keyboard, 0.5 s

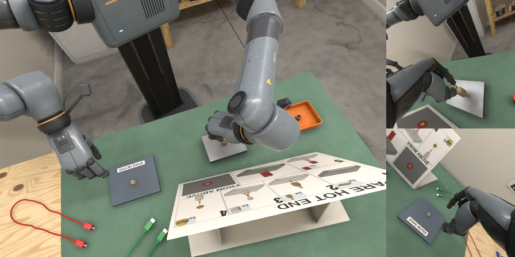R -301 510 172, 1 100 -5, 43 -5 -90, 24, tips 17 18 123, 26 74 125, 6 44 75, -13 41 67. L 21 563 266, -5 100 4, 83 6 -55, 1, tips 17 -34 123, 24 -58 125, 6 -45 64, -14 -43 57. Base. Camera 653, -10 88 46, 99 11 0

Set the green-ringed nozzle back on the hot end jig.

L> d2 s1 q22 l1 z9 thumb 1 8 0 index 1 -12 0 middle 0 1 4 ring 0 1 4
